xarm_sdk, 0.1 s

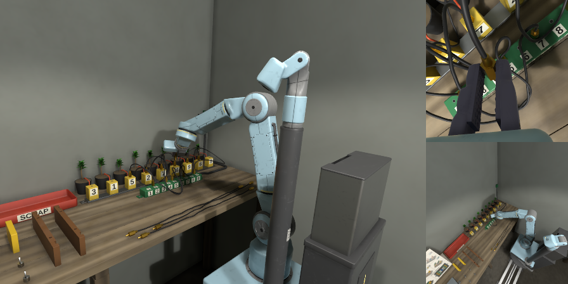R 582 23 170, 67 -26 -70, -46 -88 -12, 13. Base. Camera -342 725 510, 68 -69 -23, -70 -71 5
arm.set_servo_cartesian([582.4, 22.8, 170.2, -170.2, -44.9, -34.7])
arm.set_gripper_position(153)
base.move(0.0, 0.0, 0.0)

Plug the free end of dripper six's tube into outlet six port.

arm.set_servo_cartesian([589.6, 19.8, 150.3, -174.1, -51.5, -30.7])
arm.set_gripper_position(1)
base.move(-0.1, -0.1, 0.0)
